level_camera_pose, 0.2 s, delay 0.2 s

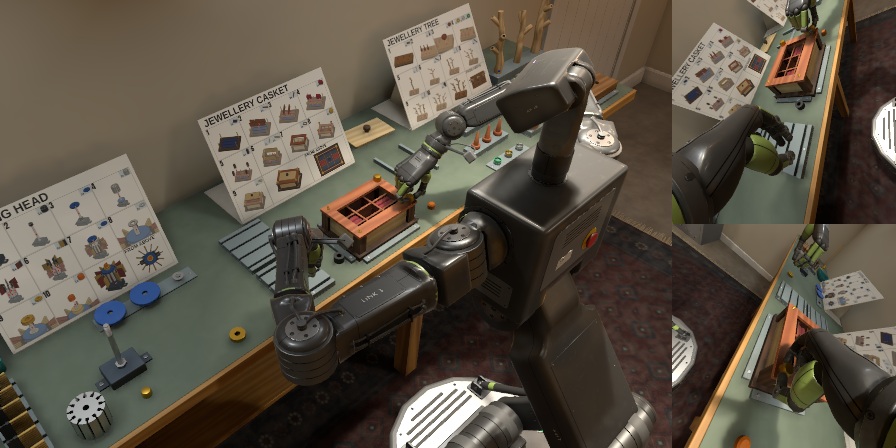R 183 1044 1256, -10 99 -1, -81 -9 -57, 7, tips 18 31 106, 18 62 108, 7 43 67, -10 40 60, -21 39 55. L -61 1000 972, 1 100 0, -13 0 -99, 13, tips 15 -33 124, 23 -61 125, 6 -61 126, -9 -40 66, -21 -39 59. Base. Camera 1125, -1 67 75, 100 1 0
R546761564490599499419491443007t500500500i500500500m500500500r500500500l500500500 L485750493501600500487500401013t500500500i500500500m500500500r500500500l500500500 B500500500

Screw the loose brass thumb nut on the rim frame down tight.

R545761564490599499404490474000t500506497i501491495m500500497r500501498l500500498 Lt500501500i501499501
